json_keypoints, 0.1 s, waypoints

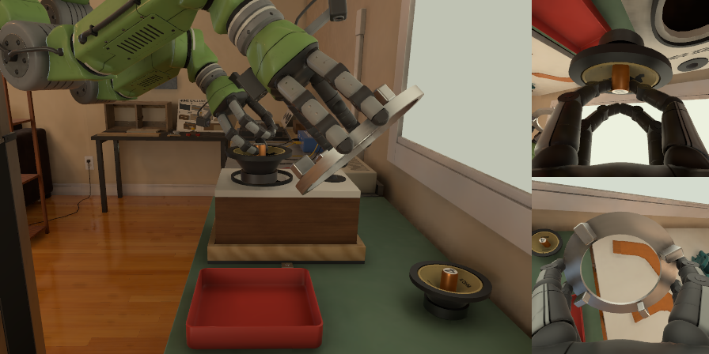R 499 -530 325, 56 -45 -70, -36 -89 29, 126, tips 19 -81 142, 18 82 142, -18 82 141, -18 -81 143. L 475 -163 265, 56 -47 -68, 65 76 0, 19, tips 19 17 145, 18 -18 145, -18 -5 141, -18 5 141. Base. Camera 325 -914 395, 20 95 -25, 98 -20 2
{"right": {"points": [431.6, -475.9, 408.3, 525.0, -464.5, 303.9, 473.1, -594.6, 345.6], "thumb": [19.0, -80.9, 142.2], "index": [18.4, 81.9, 141.9], "middle": [-18.4, 82.1, 141.4], "ring": [-18.4, -80.9, 142.9]}, "left": {"points": [408.3, -106.6, 346.6, 487.8, -148.7, 264.8, 462.6, -178.1, 264.7], "thumb": [18.6, 16.9, 145.4], "index": [18.4, -17.8, 145.5], "middle": [-18.4, -4.7, 140.8], "ring": [-18.4, 4.7, 140.8]}, "base": [0.0, 0.0, 0.000]}

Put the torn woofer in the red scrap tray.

{"right": {"points": [432.0, -475.5, 408.9, 524.7, -463.9, 304.1, 473.2, -594.1, 345.9], "thumb": [18.9, -67.2, 147.1], "index": [18.4, 59.5, 149.8], "middle": [-18.4, 61.8, 148.5], "ring": [-18.4, -56.9, 150.8]}, "left": {"points": [400.1, -150.4, 348.9, 470.4, -204.2, 266.9, 453.0, -221.3, 266.9], "thumb": [18.4, -15.0, 127.6], "index": [18.4, 25.6, 117.2], "middle": [-18.4, 23.9, 121.3], "ring": [-18.4, -23.9, 121.3]}, "base": [0.2, -0.3, 0.000]}
